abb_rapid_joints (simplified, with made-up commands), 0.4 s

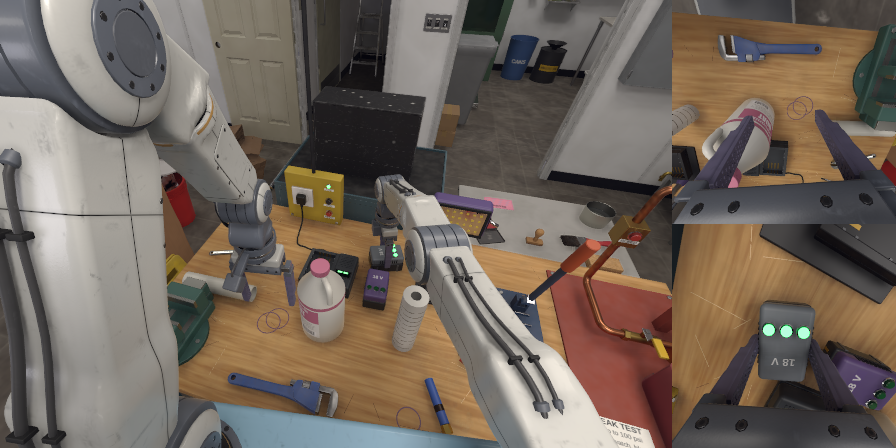R joints -13 90 22 -3 68 -87, 876 -59 44, 1 -5 -100, -98 -19 0, 60. L joints 0 18 135 0 27 0, 581 185 220, 0 0 -100, 0 100 0, 80. Torso joints 747. Camera 243 10 752, 72 9 -68, 12 -99 0
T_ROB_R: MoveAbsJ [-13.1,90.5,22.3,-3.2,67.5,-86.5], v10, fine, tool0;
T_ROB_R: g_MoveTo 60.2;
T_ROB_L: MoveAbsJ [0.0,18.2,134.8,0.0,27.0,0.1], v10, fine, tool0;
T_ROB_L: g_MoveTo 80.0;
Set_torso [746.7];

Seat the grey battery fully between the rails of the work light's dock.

T_ROB_R: MoveAbsJ [-13.0,73.1,45.2,-3.2,62.2,-79.1], v300, fine, tool0;
T_ROB_R: g_MoveTo 49.8;
